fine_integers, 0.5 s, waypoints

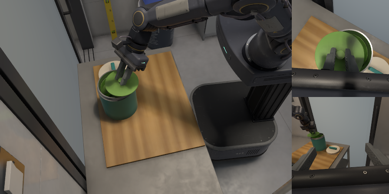R 291 -272 1122, 85 52 -11, 52 -85 0, 110. L 600 235 980, 47 29 -83, 53 -85 0, 20. Base. Camera 531 801 1685, -1 -56 -83, -99 10 -6
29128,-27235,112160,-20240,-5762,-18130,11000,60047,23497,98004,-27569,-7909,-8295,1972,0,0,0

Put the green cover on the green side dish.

29186,-27239,112141,-20234,-5765,-18136,11000,62570,21822,95368,-27564,-7904,-8290,0,0,-1,0
